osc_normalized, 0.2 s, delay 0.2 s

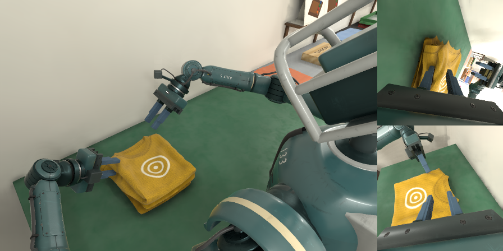R 555 83 144, 7 75 -65, 100 -9 0, 34. L 527 250 75, 17 -81 -56, 11 -55 83, 30. Base. Camera -24 410 638, 61 -50 -62, -65 -76 -1

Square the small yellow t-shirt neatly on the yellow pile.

[0.000, 0.000, 0.000, 0.000, 0.000, 0.000, 0.38, -0.002, -0.022, 0.000, 0.000, 0.000, 0.000, 0.45, 0.000, 0.000, 0.000]
